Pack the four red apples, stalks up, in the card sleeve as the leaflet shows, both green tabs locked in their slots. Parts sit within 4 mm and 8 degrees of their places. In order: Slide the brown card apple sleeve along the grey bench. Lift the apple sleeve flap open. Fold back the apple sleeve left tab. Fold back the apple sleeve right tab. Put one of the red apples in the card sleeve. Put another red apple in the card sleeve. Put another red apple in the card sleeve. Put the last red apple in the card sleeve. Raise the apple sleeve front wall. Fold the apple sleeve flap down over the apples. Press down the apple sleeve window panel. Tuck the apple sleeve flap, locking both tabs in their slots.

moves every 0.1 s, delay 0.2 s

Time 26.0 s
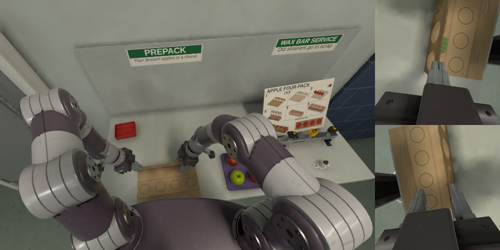C554 R493684329459591494485500599049e534576296 L447691327542591506514500401001e430571309 E500553

R501500492
R501500493
R501500493
R502501493
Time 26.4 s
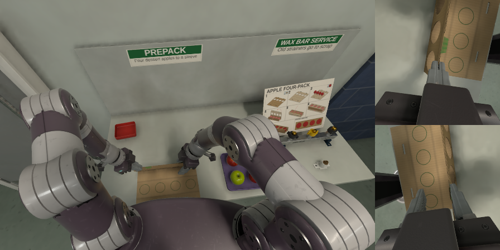C554 R493684327458591494486500599049e534575294 L447691326542591505513500401001e430571309 E500553

R502502494
R501501496
R501500497
hold
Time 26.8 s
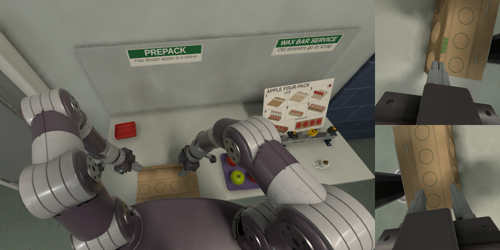C554 R494685325458591494485500599048e535575294 L447691327542591505513500401001e430571310 E500553

hold
hold
R501501498
R501502497
R501502498
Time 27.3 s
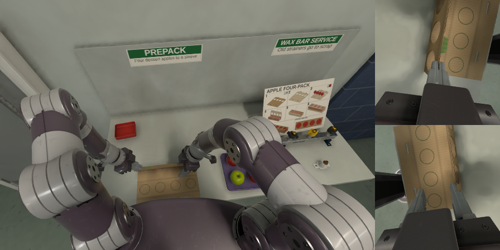C554 R494685324458591494485500599048e535575293 L447691327542591505513500401001e430571310 E500553

R500503499
R500504500
R500504502
R500505504
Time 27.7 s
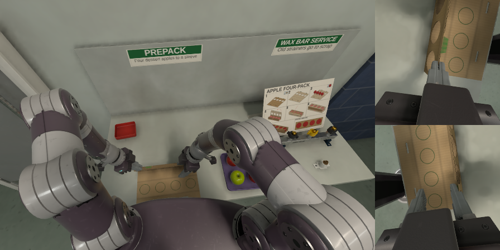C554 R494686324458591494485500599048e534576294 L447691327542591505513500401001e430571310 E500553

R499505505
R499503505
R499501506
hold
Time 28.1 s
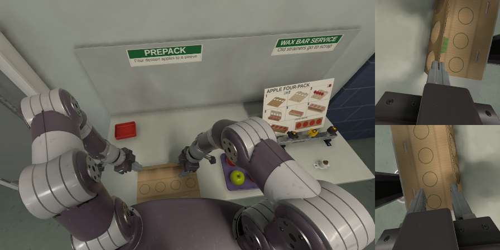C554 R494688326459591493485500599048e534578296 L447691327542591506514500401001e430571309 E500553

R501500500
R502499494
R502497488
R502493489
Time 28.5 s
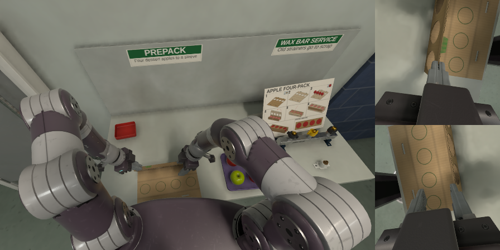C554 R494688327458591494485500599048e534578296 L447691327542591506515500401001e430571309 E500553

R501488494
R500485499
R500484501
R500489501
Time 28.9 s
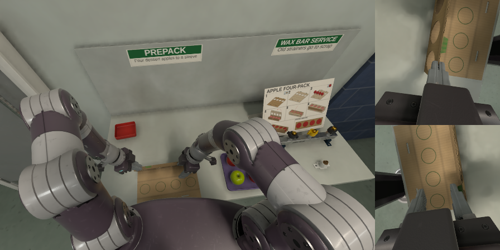C554 R494685323458591494486500599048e535574292 L446691327542591506515500401001e430571309 E500553

hold
hold
R501500499
hold
